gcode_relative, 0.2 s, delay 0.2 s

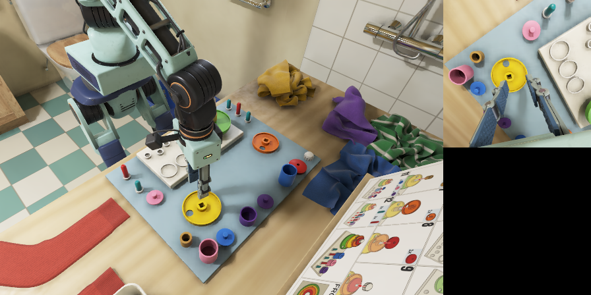R 549 -108 97, -2 2 -100, -96 27 2, 40. Base. Camera 839 -351 634, -46 50 -74, 70 71 4

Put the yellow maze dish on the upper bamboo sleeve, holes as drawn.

G91 G1 X1.4 Y-0.5 Z-2.6
